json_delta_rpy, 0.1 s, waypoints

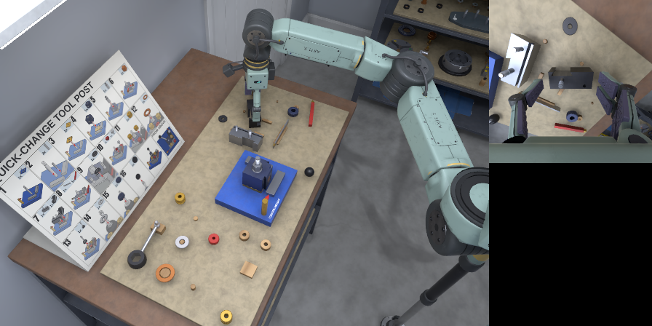R 788 -191 67, 1 0 -100, 55 -83 0, 92. Base. Camera 421 551 906, 28 -53 -80, -87 -48 1

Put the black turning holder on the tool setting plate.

{"arm": {"position": {"x": 0.4, "y": -0.7, "z": -14.1}, "rotation": {"roll": -0.2, "pitch": 0.1, "yaw": -0.3}}, "base": {"forward": 0.5, "left": 0.0, "turn_left": 0.0}}
